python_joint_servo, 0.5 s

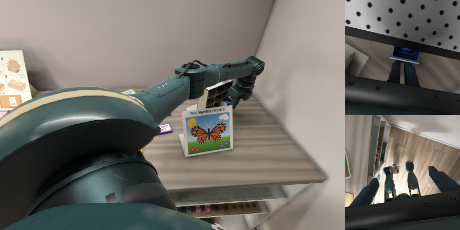R joints 127 31 -97 98 -57 98 -113, 403 -106 351, 0 0 -100, 0 -100 0, 110. L joints 81 29 -82 34 74 -87 95, 627 388 74, 0 14 -99, 100 0 0, 10. Torso joints 367. Base. Head 57 40. Camera 76 71 504, 42 64 -65, 84 -55 0
right.servo_j([2.211, 0.541, -1.688, 1.703, -0.999, 1.713, -1.968])
right.gripper.move(0.110)
left.servo_j([1.420, 0.510, -1.424, 0.595, 1.298, -1.516, 1.657])
left.gripper.move(0.010)
torso.move(0.367)
base.move(0.000, 0.000, 0.000)
head.move(0.988, 0.705)

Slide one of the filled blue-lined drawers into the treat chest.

left.servo_j([1.421, 0.507, -1.419, 0.552, 1.295, -1.508, 1.617])
left.gripper.move(0.000)
head.move(0.987, 0.705)
